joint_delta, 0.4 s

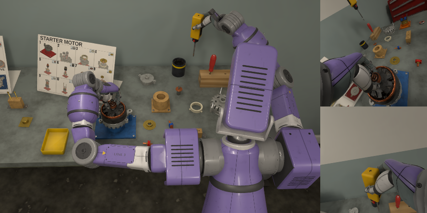R joints 125 9 -53 70 46 -76 84, 690 60 427, 33 63 -71, 93 -34 13, 34, tips 24 28 127, 21 79 127, 3 75 128, -13 71 123. L joints 59 75 -7 87 101 -85 -43, 471 443 166, -1 0 -100, -70 72 1, 26, tips 15 -24 124, 24 -66 126, 5 -64 125, -10 -40 59. Torso joints 380. Base. Camera -467 290 1151, 68 -4 -73, -4 -100 2

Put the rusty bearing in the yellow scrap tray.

R500500500499500500499485t495540484i500484498m501486497r501489498 L530497493497496482508483t506453477i496526490m499522489r500499497 B500500500
